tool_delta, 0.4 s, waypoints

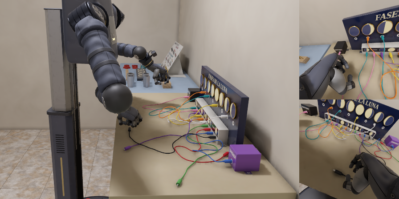R -77 519 1269, -1 94 34, 100 0 4, 11, tips 18 28 106, 18 66 108, 6 43 74, -10 40 66, -21 39 59. L 84 420 1633, 20 94 -27, -81 0 -59, 10, tips 17 -29 106, 18 -65 108, 6 -44 74, -10 -40 66, -22 -39 59. Base. Camera 558, 1 30 96, 100 -2 0

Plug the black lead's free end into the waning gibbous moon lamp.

R512498548499500502501t500500500i500500500m500500500r500500499l500500500 L500500500t500500500i500500500m500500500r500500500l500500500 B500500500
